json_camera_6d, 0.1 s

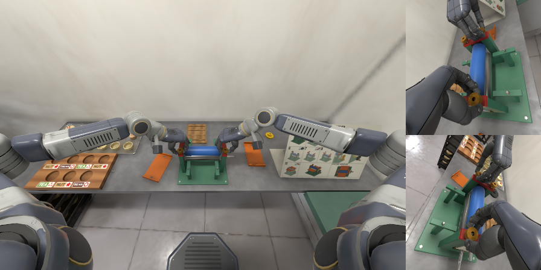R 104 70 616, 0 67 74, -98 -16 14, 18, tips 15 31 124, 25 63 125, 7 65 126, -10 42 57, -22 42 51. L -104 71 615, -1 67 74, -88 35 -32, 18, tips 16 -30 124, 24 -62 126, 7 -64 125, -10 -41 57, -22 -41 52. Base. Head 0 48. Camera 1528, 0 -67 -75
{"right": {"position": [0.104, 0.070, 0.616], "rotation": [-0.210, 0.724, -0.657, -0.978, -0.159, 0.138], "gripper": 0.018, "thumb": [0.015, 0.031, 0.124], "index": [0.025, 0.063, 0.125], "middle": [0.007, 0.065, 0.126], "ring": [-0.010, 0.042, 0.057], "little": [-0.022, 0.042, 0.051]}, "left": {"position": [-0.104, 0.071, 0.615], "rotation": [0.472, 0.658, -0.587, -0.882, 0.347, -0.320], "gripper": 0.018, "thumb": [0.016, -0.030, 0.124], "index": [0.024, -0.062, 0.126], "middle": [0.007, -0.064, 0.125], "ring": [-0.010, -0.041, 0.057], "little": [-0.022, -0.041, 0.052]}, "base": [0.000, 0.000, 0.000], "head": [0.002, 0.840]}

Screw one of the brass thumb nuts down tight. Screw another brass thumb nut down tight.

{"right": {"position": [0.104, 0.070, 0.616], "rotation": [-0.464, 0.662, -0.588, -0.886, -0.344, 0.311], "gripper": 0.004, "thumb": [0.018, 0.055, 0.114], "index": [0.022, 0.050, 0.121], "middle": [0.006, 0.050, 0.119], "ring": [-0.011, 0.042, 0.057], "little": [-0.021, 0.042, 0.051]}, "left": {"position": [-0.105, 0.070, 0.616], "rotation": [0.210, 0.727, -0.654, -0.978, 0.158, -0.140], "gripper": 0.003, "thumb": [0.018, -0.054, 0.115], "index": [0.021, -0.047, 0.120], "middle": [0.006, -0.050, 0.120], "ring": [-0.010, -0.043, 0.056], "little": [-0.021, -0.042, 0.051]}, "base": [0.000, 0.000, 0.000], "head": [0.002, 0.839]}
